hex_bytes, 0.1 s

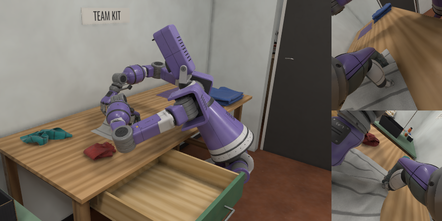R -308 616 1559, -2 100 -3, -55 -3 -83, 0, tips 15 38 125, 22 50 126, 5 50 126, -13 47 122. L -158 669 1491, 1 100 2, -51 2 -86, 48, tips 15 -15 124, 21 -78 125, 4 -78 125, -12 -79 121. Base. Camera 1491, 1 35 94, 100 -3 0

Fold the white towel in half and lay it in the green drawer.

800800800800800800FE68008008008008008008008008008008008008008018198008008007FD800800800800800800800800800800800800800800800
